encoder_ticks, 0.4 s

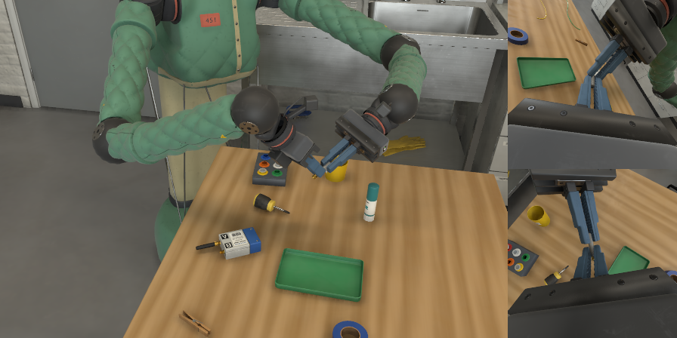R joints 61 29 -34 78 83 -93 -60, 959 -188 180, 11 64 -76, 99 2 16, 8. L joints 76 19 -71 72 118 -48 149, 959 -155 183, 8 -90 -42, -92 -23 31, 7. Torso joints 628. Camera 1660 -737 747, -73 42 -54, 50 87 0
2743,2376,1666,2935,2996,995,1371,8,2913,2267,1238,2871,3386,1503,3749,7,628

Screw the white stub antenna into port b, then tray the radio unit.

2742,2376,1666,2936,2997,995,1371,24,2913,2267,1238,2871,3385,1503,3749,0,628
